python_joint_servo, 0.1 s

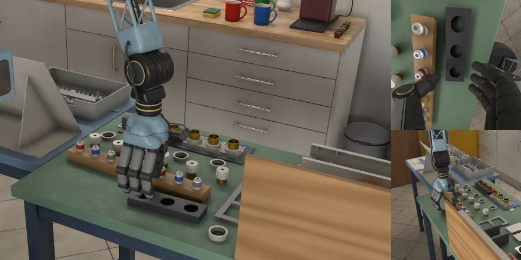R joints -10 63 -28 122 95 25 72, 529 -137 68, 0 0 -100, -99 -16 0, 67, tips 0 -47 176, 30 44 178, 0 44 178, -30 44 178. Torso joints 784. Camera -410 -792 742, 79 45 -43, 51 -86 5
arm.servo_j([-0.176, 1.105, -0.493, 2.135, 1.664, 0.434, 1.248])
arm.gripper.move(0.067)
arm.move_thumb(0.000, -0.047, 0.176)
arm.move_index(0.030, 0.044, 0.178)
arm.move_middle(0.000, 0.044, 0.178)
arm.move_ring(-0.030, 0.044, 0.178)
torso.move(0.784)

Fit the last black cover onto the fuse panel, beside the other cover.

arm.servo_j([-0.174, 1.119, -0.486, 2.126, 1.680, 0.432, 1.237])
arm.move_thumb(0.000, -0.046, 0.176)
arm.move_index(0.030, 0.045, 0.178)
arm.move_middle(0.000, 0.045, 0.178)
arm.move_ring(-0.030, 0.045, 0.178)
